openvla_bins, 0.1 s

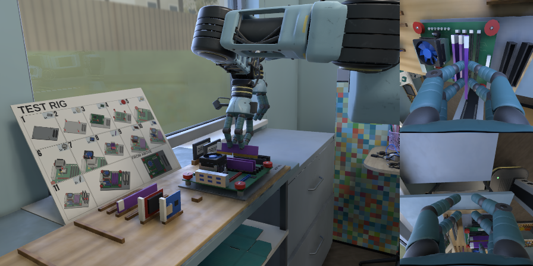R 194 -61 1179, -2 99 11, 81 8 -58, 17, tips 19 -17 131, 19 16 132, -19 17 131, -19 -17 131. L 108 32 934, -9 100 -2, 54 6 84, 0, tips 19 8 130, 19 -8 131, -19 -8 130, -19 8 130. Base. Camera 342, -5 -97 -22

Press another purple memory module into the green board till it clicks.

128 128 128 128 128 128 39 128 128 128 128 128 128 128 128 128 128 128 128 128 130 128 128 128 128 0 128 128 128 128 128 128 128 128 128 128 128 128 128 128 128
